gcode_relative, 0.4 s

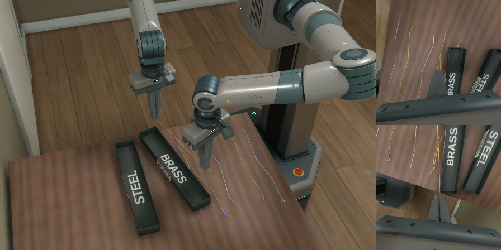R 567 223 63, 0 1 -100, 100 7 1, 1. L 508 463 65, 0 0 -100, 94 34 0, 0. Camera 912 1260 1102, -29 -65 -70, -92 39 1

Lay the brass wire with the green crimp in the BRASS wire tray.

T1 G91 G1 X20.5 Y26.9 Z-3.6 A1.4 B-0.4 C-4.0 S5.1
T2 G91 G1 X37.4 Y29.4 Z-5.1 A0.0 B0.1 C-3.9 S0.0
